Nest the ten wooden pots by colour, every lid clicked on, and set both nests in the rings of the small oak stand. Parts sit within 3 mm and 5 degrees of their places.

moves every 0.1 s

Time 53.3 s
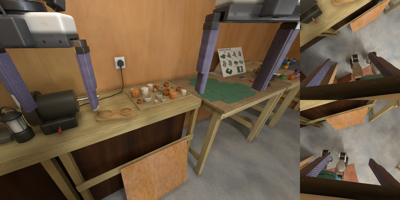C529 R542529308500600500600500509128e594483258 L448539304500600500600500509128e399486249 E495530

hold
R500498500 L500498500
R500494500e500494500 L500494500e500494500
R500488500e500487500 L500488500e500487500
R500483500e500482500 L500483500e500482500
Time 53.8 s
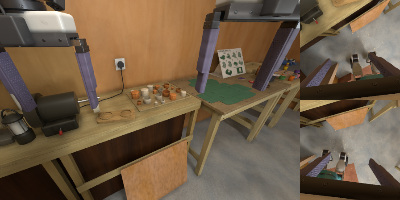C529 R542529308500600500600500509128e593484258 L448538304500600500600500509128e399487249 E495530

R500478500e499480500 L500478500e500480500
R500475500e498479500 L500475500e501479500
R500476500e499479500 L500476500e501479500
R500479500e500480500 L500479500e500479500
R500480500e500480500 L500480500e500480500
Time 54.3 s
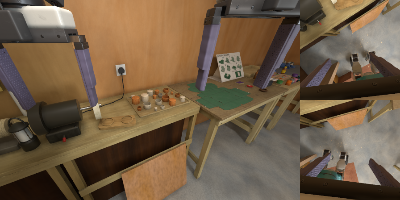C529 R542528308500600500600500509128e593484258 L448537304500600500600500509128e400487249 E495530

R500480500e500480500 L500480500e500480500
R500480500e500480500 L500480500e500480500
R500481500e500480500 L500481500e500480500
R500481500e500480500 L500481500e500480500
R500481500e500480500 L500481500e500480500
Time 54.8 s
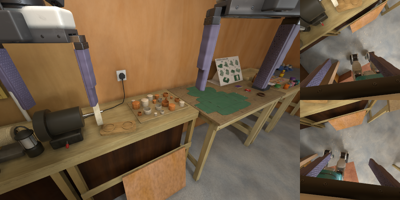C529 R542528308500600500600500509128e593484258 L448537304500600500600500509128e400487249 E495530

R500481500e501480500 L500481500e500481500
R500480500e500480500 L500480500e500480500
R500480500e500480500 L500480500e500480500
R500480500e500480500 L500480500e500480500
R500480500e500480500 L500480500e500480500
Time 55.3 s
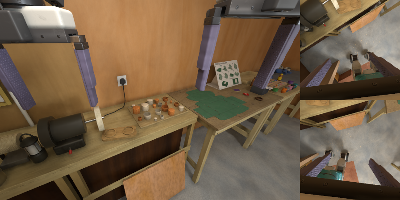C529 R542528308500600500600500509128e593484258 L448537304500600500600500509128e400487249 E495530

R500482500e501481500 L500482500e499481500
R500487500e503482500 L500487500e498482500
R500494500e502489500 L500494500e498489500
hold
hold
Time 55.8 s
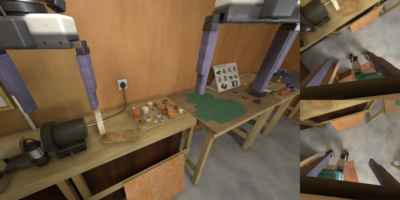C529 R542530308500600500600500509128e594483258 L448539304500600500600500509128e399486249 E495530

hold
hold
hold
B500500498
B500500490
B500500480
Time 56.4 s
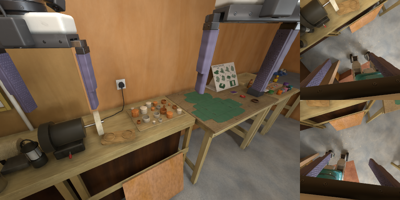C529 R542530308500600500600500509128e593483259 L448539304500600500600500509128e399486248 E495530

B500500469
R501500500 B500500460
L501500501 B500500451
R501500499 B500500443
B500500436
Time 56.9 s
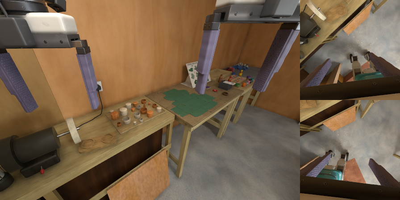C529 R542530308500600500600500509128e593483260 L448539304500600500600500509128e399486246 E495530

R501499500 L501499500 B500500431
B500500427
B500500424
B500500422
B500500423
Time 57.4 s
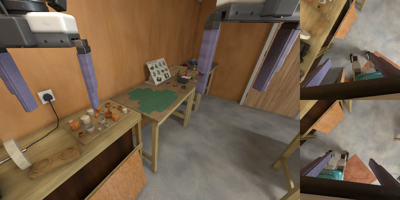C529 R542529308500600500600500509128e592483260 L448539304500600500600500509128e398486246 E495530

B500500425
B500500428
B500500432
B500500438
B500500445
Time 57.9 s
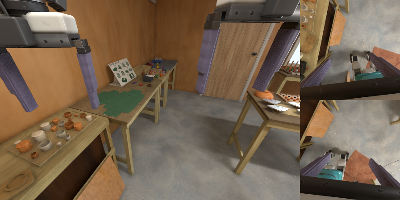C529 R542529308500600500600500509128e593483260 L448539304500600500600500509128e399486247 E495530

B500500453
B500500462
L499500499 B500500472
R499500500 B500500482
hold
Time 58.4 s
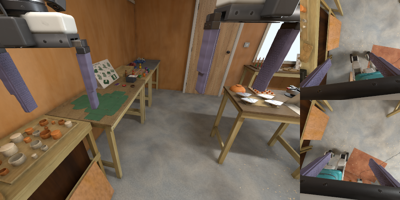C529 R542529308500600500600500509128e594483258 L448539304500600500600500509128e399486249 E495530

L499500500 B504500501
R499500500 B512500506
B522500510
B531500514
B540501518
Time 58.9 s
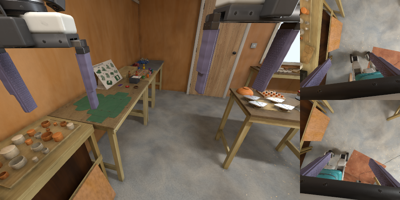C529 R542529308500600500600500509128e594483255 L448539304500600500600500509128e400486247 E495530

B547501521
R499500502 L499501501 B553501524
B558501527
B562502529
B565502531
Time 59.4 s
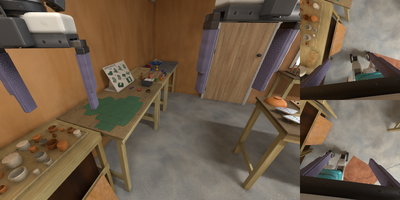C529 R542529308500600500600500509128e594483253 L448539304500600500600500509128e400486246 E495530

L499500500 B567502531
B568502531
B567502531
B564502530
R499500499 B560502528
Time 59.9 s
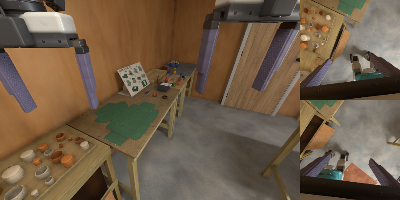C530 R542529308500600500600500509128e594483253 L448539304500600500600500509128e400486246 E495530

B555501526
B550501523
B543501520
B535501516
B526500513
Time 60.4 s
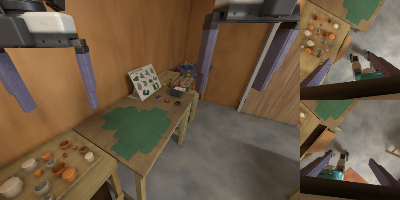C530 R542530308500600500600500509128e594483256 L448539304500600500600500509128e400486247 E495530

R501499498 L501499499 B517500508
B508500504
hold
hold
L500500499
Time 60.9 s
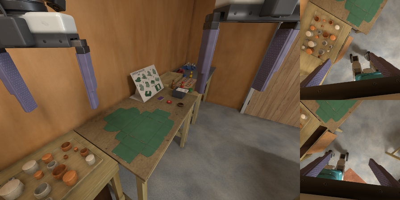C529 R542529308500600500600500509128e593483258 L448539304500600500600500509128e399486249 E495530

hold
hold
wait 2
E504501
E521505
E549512
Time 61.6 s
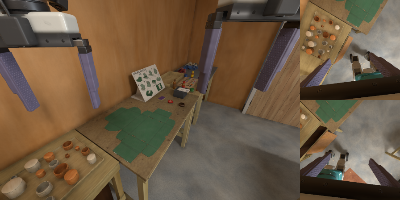C530 R544529307500600500600500506128e594483255 L450539305500600500600500507128e400486251 E496530

E583519
E612526
E632531
E640533
E634531
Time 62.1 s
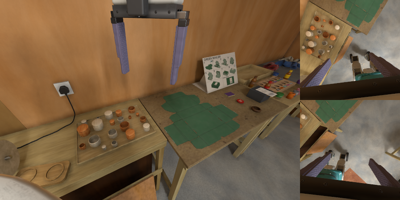C538 R582526268500600500586500450128e595479197 L503535319500600500587500450128e431482302 E530538

E616527
E587520
E552512
hold
hold
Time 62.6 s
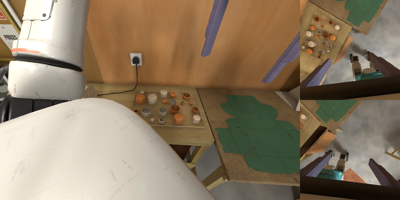C544 R593523228500600500556500417128e574477158 L544533308500600500556500417128e472480324 E556544

hold
hold
hold
hold
L493503507500499500460
L486507515501497499460
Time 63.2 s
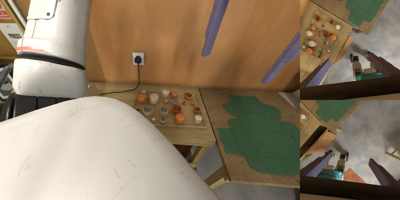C544 R593523227500600500555500416128e573477158 L542534310500600500556500417128e471480326 E557544

L479516522501495499460
L474526527501494499500
L473532528502494499460
L474534527502494499460e470528522
L475535526502494499460e471531521
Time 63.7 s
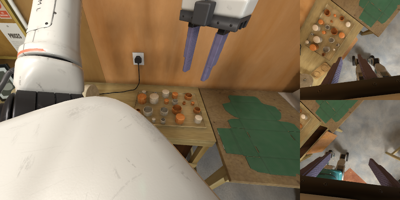C544 R593523227500600500555500416128e573477158 L529549324503600503565501424040e456491336 E557544

L475537526502493499500e473535519
L476538524502493499500e473536516
L478539523502494499500e474535512
L479540522502494499500e476538510
L480541521502493499500
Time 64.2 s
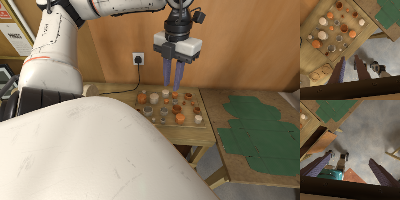C544 R593523227500600500555500416128e573477158 L516571337505600507574501433031e440512344 E557544

L481542520502493499500
L482543519502494499500
L483544518502494499500
L485545516502494498500
L487546514502494498500
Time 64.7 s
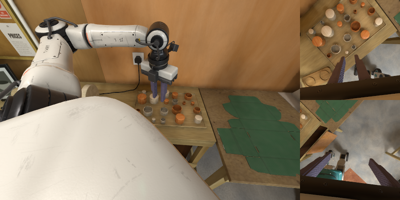C544 R593523227500600500555500416128e573477158 L507596347507599511582501443031e428530344 E557544

L488547512502494499500
L490548510502493499500
L493548509502493498500
L495543506502495498500
Re500500500 L497535503501496499500e502506501
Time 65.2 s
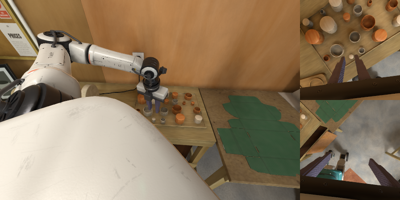C544 R593523227500600500555500416128e573477158 L502621352508599515588500452031e424537342 E557544

L499524501501497499500
L500519500
L501509500500499499500
L500501500
hold
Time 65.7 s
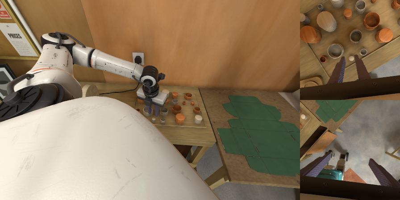C544 R593523227500600500555500416128e573477158 L502627352508598515589500455031e425538343 E557544

hold
L501512497
L502523495
L501526497
L500523499500500500469
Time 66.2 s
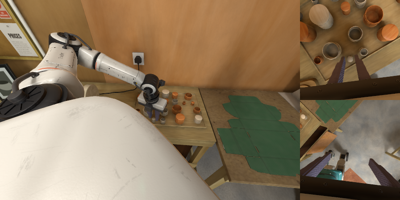C544 R593523227500600500555500416128e573477158 L503637351508598515589500455031e429538345 E557544

L500514500
hold
hold
L499500500
hold
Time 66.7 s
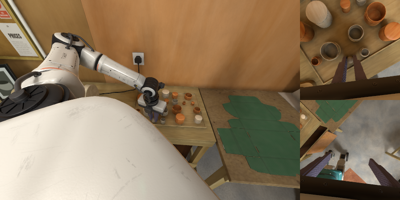C544 R593523227500600500555500416128e573477158 L503639351508598516589500455020e430538345 E557544

hold
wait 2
L500489500
L501479503
L502473516
L502472530
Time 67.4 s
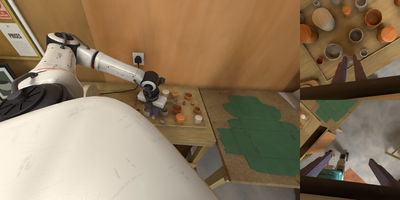C544 R593523227500600500555500416128e573477158 L503631354508598516589500455020e427538344 E557544

L503477539
L504483544
L505488547
L505491548
L504493549
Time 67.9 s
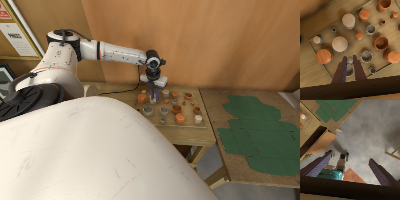C544 R593523227500600500555500416128e573477158 L505622378508599515589499455020e431536345 E557544

L504496549
L504498548
L504501547
L504504541
L503506533
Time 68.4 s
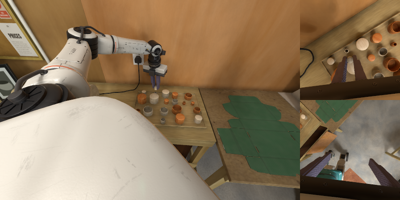C544 R593523227500600500555500416128e573477158 L507622403508599514589499454020e444535350 E557544

L501508521
L500508509
L500506502
L500502500
hold
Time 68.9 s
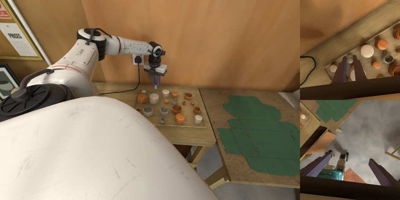C544 R593523227500600500555500416128e573477158 L507625409508598516589500455020e449537350 E557544

hold
L499510499
L498519498
L499520499
L500517500
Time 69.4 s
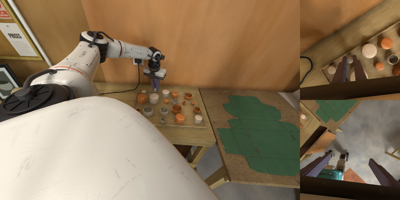C544 R593523227500600500555500416128e573477158 L507632409508598515589500455020e450539351 E557544

L500512500
L500508500
L500506500
L500507500
L500507500
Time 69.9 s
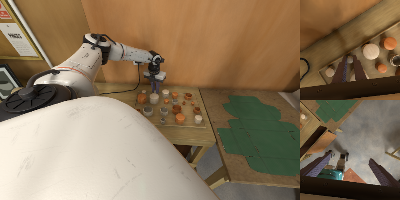C544 R593523227500600500555500416128e573477158 L507636409508598516589500455020e451541351 E557544

L500509500
L500509500500500500500
hold
hold
L499496500
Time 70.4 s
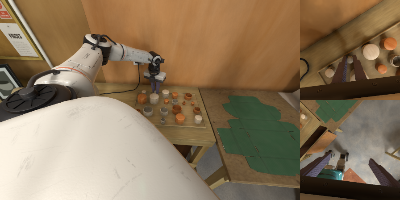C544 R593523227500600500555500416128e573477158 L507636409508598516589500455020e451541351 E557544

L499482499
L501465494
L502458485
L505467470500500500500e479487495
L507481456500500500500
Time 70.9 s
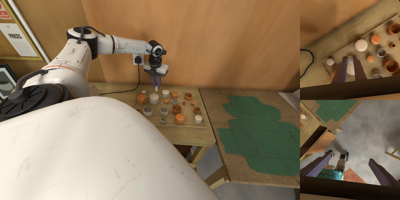C544 R593523227500600500555500416128e573477158 L509620399509598517589500455020e443536349 E557544

L508490449
L507494447500500500500
L508496446
L508498446499500499500
L508501447
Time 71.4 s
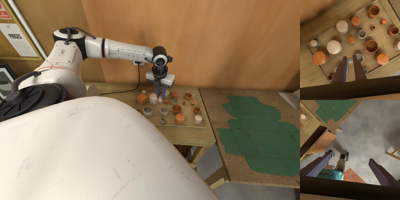C544 R593524227500600500555500416128e573477158 L513617370510598518589500455020e434536347 E557544

L508503448500500500500
L507506453
L506508461e510498502
L504510475e508498503
L502510489e505500502
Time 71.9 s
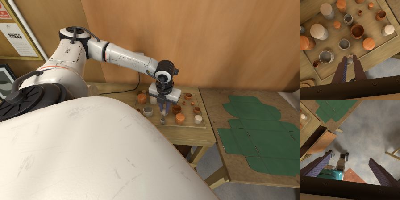C544 R593523227500600500555500416128e573477158 L516621350509598518589500455020e438535348 E557544

L500507496e501499500
hold
hold
hold
L500500500500500500500
L500505500
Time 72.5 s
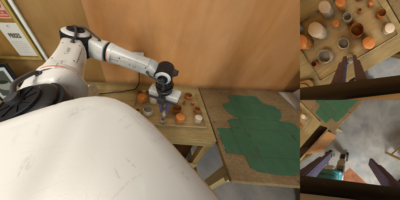C544 R593523227500600500555500417128e573476158 L516621349510598518589499455020e438534348 E557544

L499515500
L499523500
L500523500
L500520500
L500516500
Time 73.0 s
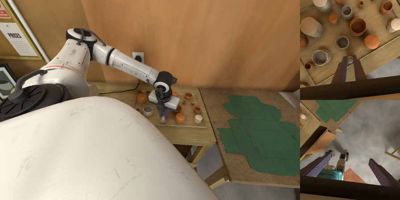C544 R593523227500600500555500416128e573476158 L516631349509598518589500455020e441537349 E557544

L500511499500500499510
L500505500
L499501500500500500500
L500500500
hold
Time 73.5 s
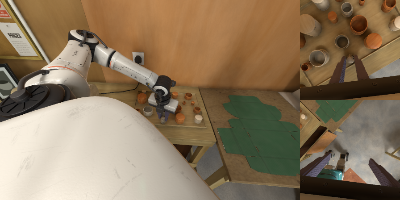C544 R593523227500600500555500416128e573476158 L516634349510598518589499455030e442537349 E557544

hold
hold
hold
L499488501500500500511
L497477505500499500500
L490476520500498500500
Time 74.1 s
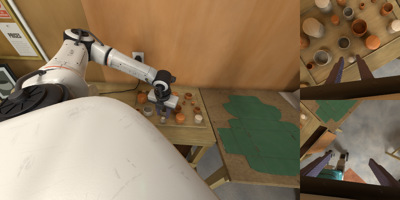C544 R593523227500600500555500416128e573476158 L515628351510598518590499456041e439537348 E557544

L483481536499497501500
L479486544499496501500
L478491546500496501500
L477494547500496501500
L477496547500496500500
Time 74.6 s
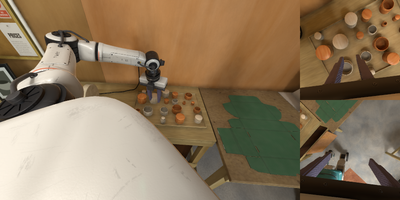C544 R593523227500600500555500416128e573476158 L503622376508598517593499462041e428537345 E557544

L477498547500496500500
L477499547500497501500
L477501547500497501500e506497503
L478503546500496501500e509496504
L481506541500496500500e511498505
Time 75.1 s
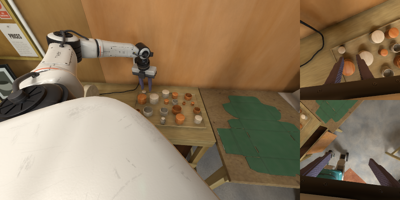C544 R593524227500600500555500416128e573477158 L490623402506599516595499469041e429537345 E557544

L484508534501497500500e511500505
L490509521
L495509509501499501500
L499506503
hold
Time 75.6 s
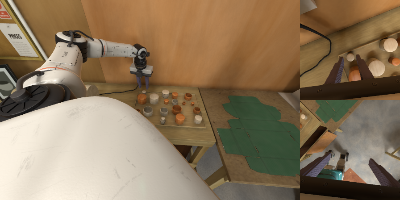C544 R593524227500600500555500416128e573477158 L487627410505598517596500471041e434538347 E557544

hold
hold
L500512500
L500525500
L500527500
L500522500500500500478
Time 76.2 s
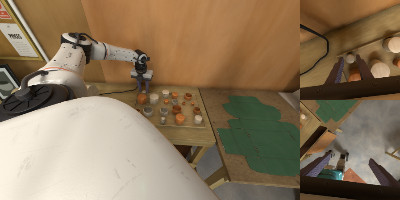C544 R593524227500600500555500416128e573477158 L486636409505598517596500471041e436539348 E557544

L500513499
hold
L500501500
hold
hold
